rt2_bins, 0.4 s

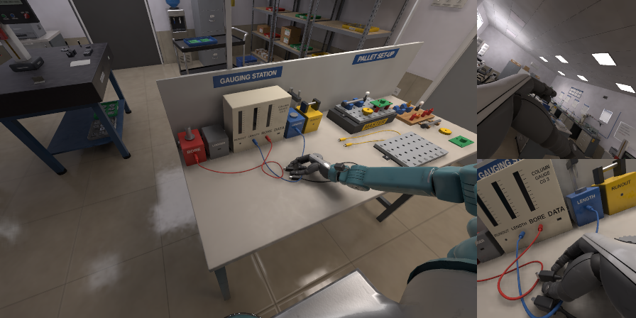R 495 -407 12, 35 81 -46, 92 -40 -1, 11, tips 15 29 125, 16 66 125, 7 43 74. L 142 417 633, 99 12 -4, 10 -92 -37, 96, tips 15 12 123, 21 -106 124, 4 -106 125. Base. Head -22 45. Camera 134 -31 543, 66 -27 -71, -38 -93 0

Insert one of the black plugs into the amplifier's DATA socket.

0 128 128 128 128 128 128 249 128 133 128 128 125 128 128 128 128 128 128 128 128 128 128 0 128 128 128 128 128 128 128 128 128 128 128 128 128 128
